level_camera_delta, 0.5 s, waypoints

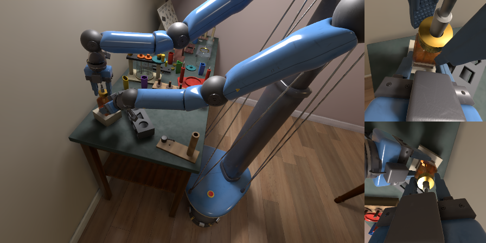R -274 520 634, 0 100 0, -100 0 -8, 45. L -261 601 626, -60 68 42, 58 0 82, 56. Base. Camera 1439, 11 71 69, 99 -15 0

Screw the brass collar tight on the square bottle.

R500500500500409500491 L500500500500500500491 B500500500
